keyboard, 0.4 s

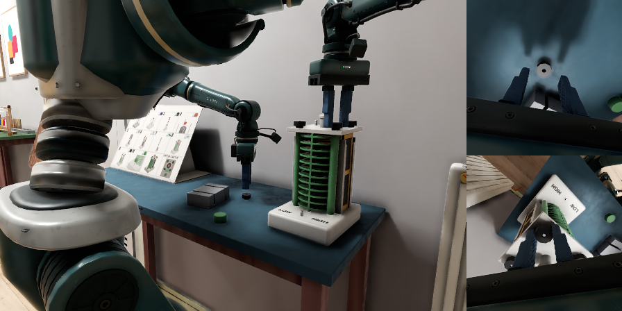R 214 41 617, 0 100 1, -97 0 -25, 25. L 39 234 843, 0 100 -1, -14 -1 -99, 46. Base. Camera 285, 0 18 98, 100 0 0

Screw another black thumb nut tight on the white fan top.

R> e46 x8
